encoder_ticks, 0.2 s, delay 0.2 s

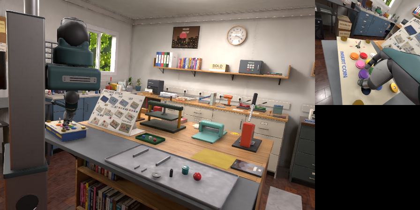R joints -77 69 116 -45 24, 134 459 75, -22 14 -97, 53 85 0, 23, tips 15 19 124, 15 70 125, 7 44 63. Torso joints 860. Base. Camera -138 -836 452, 58 80 -16, 82 -57 9
1167,2838,3369,1536,2324,23,15,19,124,15,70,125,7,44,63,860,0,0,2048

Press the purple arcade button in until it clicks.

1168,2834,3372,1537,2324,20,15,23,124,15,71,125,6,43,74,860,0,0,2048
